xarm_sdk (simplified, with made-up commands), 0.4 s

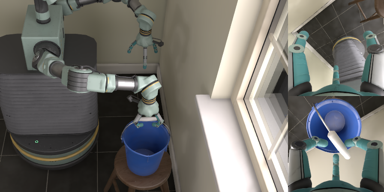R 500 -493 751, 3 0 -100, 88 47 3, 46, tips 0 -31 133, 27 16 133, -26 15 133. L 519 -53 770, 0 0 -100, 0 -100 0, 142, tips 0 82 147, 71 -41 147, -71 -41 147. Camera 300 -1585 2074, 11 69 -72, 99 -9 7
right.set_servo_cartesian([499.7, -493.5, 751.1, 178.4, 0.9, 118.1])
right.set_gripper_position(276)
right.move_thumb(0.0, -31.0, 132.7)
right.move_index(27.5, 15.9, 133.1)
right.move_middle(-26.4, 15.2, 132.5)
left.set_servo_cartesian([518.9, -53.0, 769.5, -179.9, 0.1, 0.1])
left.set_gripper_position(850)
left.move_thumb(0.0, 82.0, 146.6)
left.move_index(71.1, -41.0, 146.5)
left.move_middle(-71.1, -41.1, 146.5)

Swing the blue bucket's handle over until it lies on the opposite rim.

right.set_servo_cartesian([499.3, -506.8, 754.5, 177.5, 0.1, 118.1])
right.set_gripper_position(277)
right.move_thumb(0.0, -31.1, 132.7)
right.move_index(27.6, 15.5, 132.6)
right.move_middle(-26.8, 15.7, 132.5)
left.set_servo_cartesian([518.9, -52.8, 769.5, -179.9, 0.1, 0.1])
